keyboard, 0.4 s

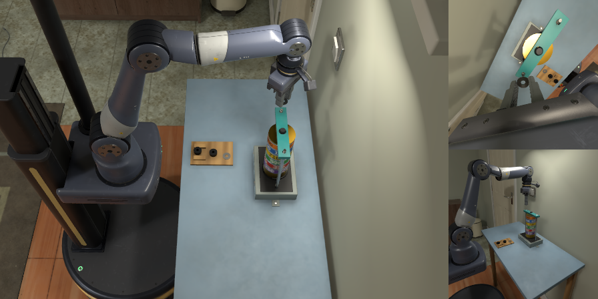R 170 977 791, 0 100 0, -66 0 -75, 25. Base. Camera 1284, 1 84 54, 100 -1 0

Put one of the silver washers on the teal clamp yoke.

> f9 s1 x9
